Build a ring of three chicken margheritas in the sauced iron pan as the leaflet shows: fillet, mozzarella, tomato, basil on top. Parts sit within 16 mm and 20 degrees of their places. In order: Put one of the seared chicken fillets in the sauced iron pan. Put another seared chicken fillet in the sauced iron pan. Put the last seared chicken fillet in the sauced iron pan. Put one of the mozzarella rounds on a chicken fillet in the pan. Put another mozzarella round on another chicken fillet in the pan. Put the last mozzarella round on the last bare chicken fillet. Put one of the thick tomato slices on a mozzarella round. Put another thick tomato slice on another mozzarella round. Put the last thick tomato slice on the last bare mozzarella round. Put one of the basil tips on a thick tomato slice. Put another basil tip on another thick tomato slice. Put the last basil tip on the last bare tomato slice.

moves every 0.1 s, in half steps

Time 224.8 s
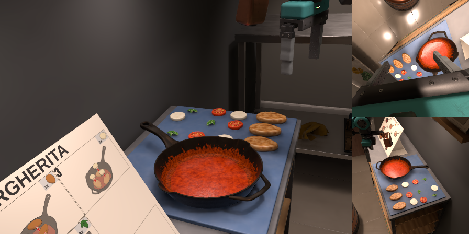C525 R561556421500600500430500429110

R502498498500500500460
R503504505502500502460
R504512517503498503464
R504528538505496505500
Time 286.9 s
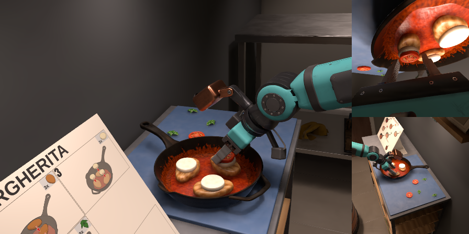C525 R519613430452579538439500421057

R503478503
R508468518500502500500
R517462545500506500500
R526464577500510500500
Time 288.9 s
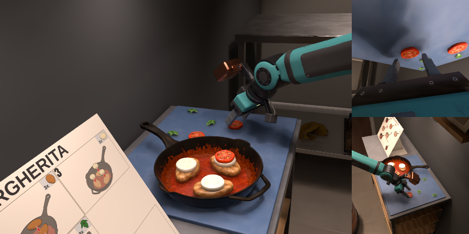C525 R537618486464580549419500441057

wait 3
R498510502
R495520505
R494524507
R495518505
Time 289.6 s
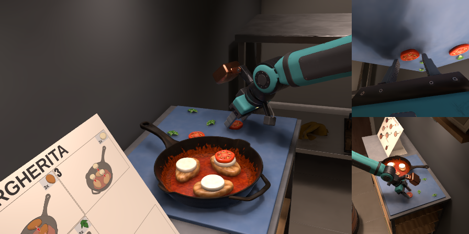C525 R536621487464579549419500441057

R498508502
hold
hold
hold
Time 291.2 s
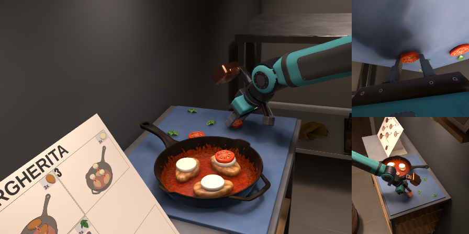C525 R535620487464580549419500441044

R486432452500490500500
R477430419500486500497
R468436395500484500496
R461446379500482500508
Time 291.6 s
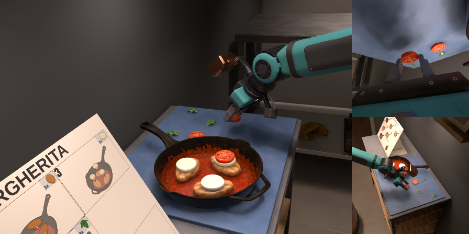C525 R531610475461580546424500435041

R457456370500480500500
R458466366500480500508
R459474364500480500500
R459482364498480502500
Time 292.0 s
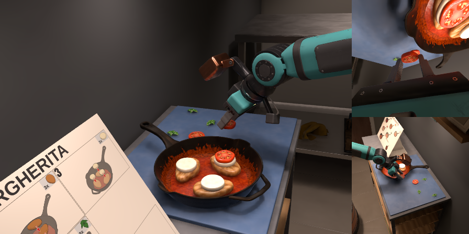C525 R524604454456579543431501428041

R457486361498480502500
R457492361498480502500
R457496361500480500500
R457502361500478500500
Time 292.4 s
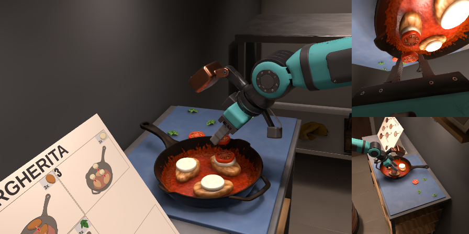C525 R517603432452579538439501421040

R459508364498480500500
R463516373498480500500
R467522390498484502500
R475528419498486502500
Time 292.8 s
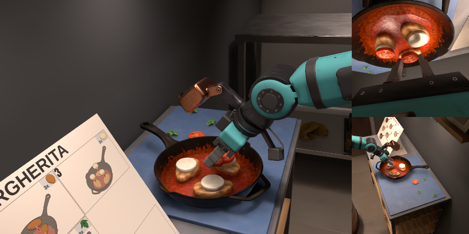C525 R511606413449580532447501415040

R483526447
R494518472500494500500
R499510487
R501502496500498500500
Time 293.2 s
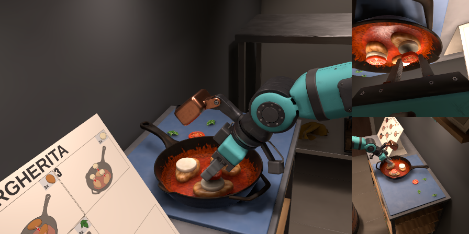C525 R510609408448580530450500413040

hold
hold
hold
R502508498
R502520498
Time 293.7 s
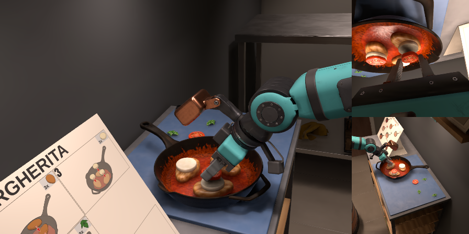C525 R510609408447580530450500413040

R502524498
R502518498
R502510498
hold
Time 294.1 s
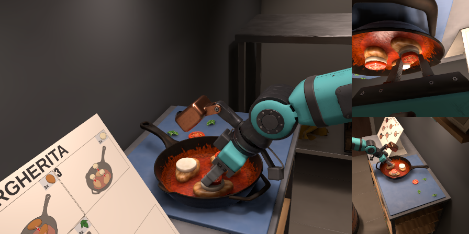C525 R510613408447580530450500413040

hold
hold
hold
R502496500500500500517
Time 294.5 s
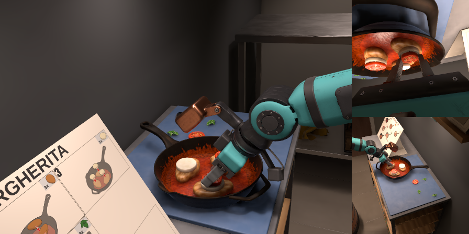C525 R510613408447580530450500413042

hold
hold
hold
R502490500
R501478506
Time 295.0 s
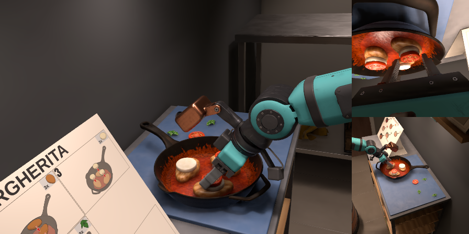C525 R510613408447580530450500413057

R500468527500504500500
R497464559500510500500
R494464593500518500500
R491468623502524502500
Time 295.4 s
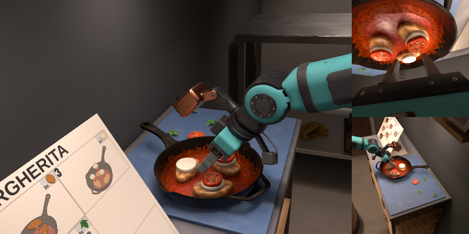C525 R509608418449580533446500416057

R492472639502528502500
R492478648502530500500
R493486650502530500500
R493496652502530500500
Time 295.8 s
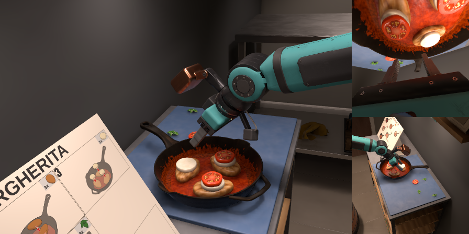C525 R507605441455580540433499426057

R493508652502530500500
R491522650502530500500
R494538636502530500500
R495556614502526500500
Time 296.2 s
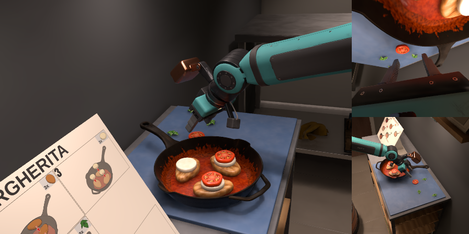C525 R506609464462580547422499438057

R499560580504522501500
R500556547504516501500
R501540523502512500500
R501522506502506500500
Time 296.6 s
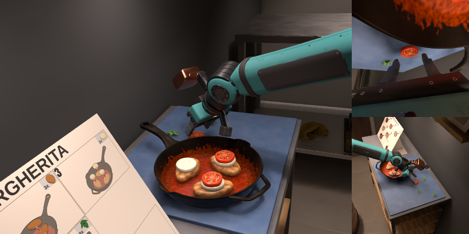C525 R506617472466579551417500444057

hold
hold
hold
hold
R499508504
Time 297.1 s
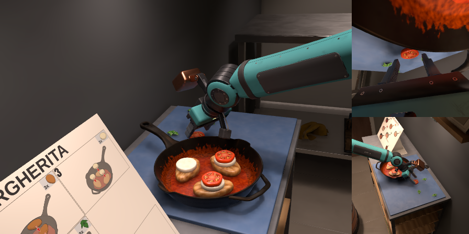C525 R506618472466579552416500445057

R496518507
R494522509
R494520507
hold
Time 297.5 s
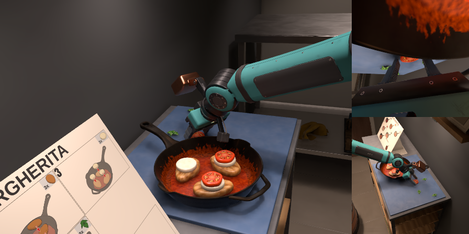C525 R505622474466579552416500445057

hold
hold
hold
R502498498500500500497
hold
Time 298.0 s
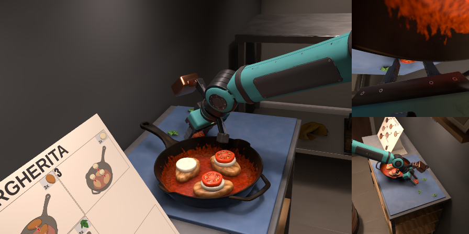C525 R504622474466579552416500445056

R502498498500500500497
hold
R500496498500500500497
hold
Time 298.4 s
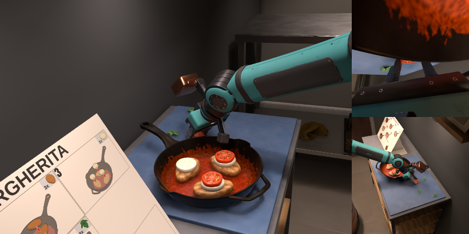C525 R505622474466579552416500445048

R500496498500500500497
hold
hold
hold
R502490500500500500497
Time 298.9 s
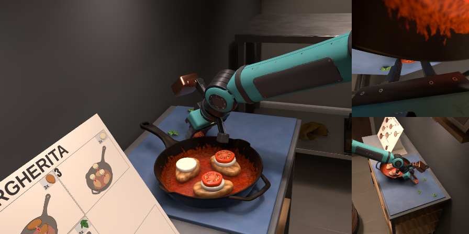C525 R504622474466579552416500445045

R502476498500500500496
R500454492500496500508
R497430477500488500500
R492414453500480500508
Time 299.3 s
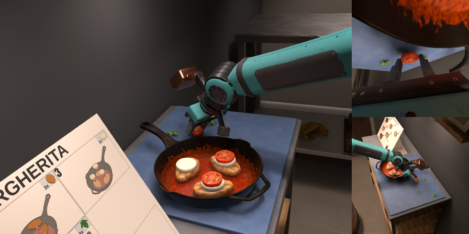C525 R504615472465579550418500443043

R487414421500474502500
R481430393500472502500
R477450372500470502500
R475472363500468500500
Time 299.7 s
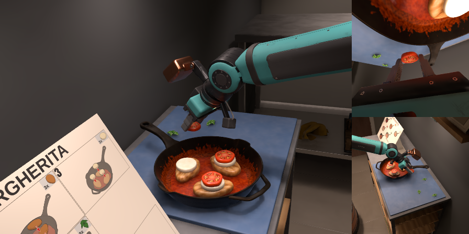C525 R501605456457579545428500431042

R476490359500468500500
R477504364498470500508
R479516374498472500500
R484522398498476502500
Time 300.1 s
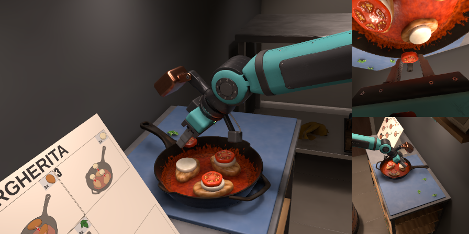C525 R497605435451579537440501420041

R487526428498482502500
R493522456500488502500
hold
hold
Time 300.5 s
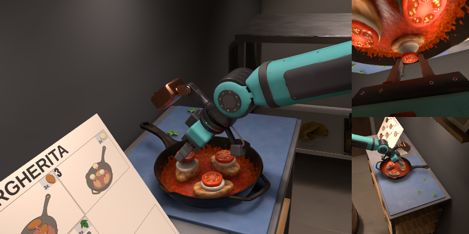C525 R496609427448578534445500416041

hold
hold
R502510500
R502520500
R502524500
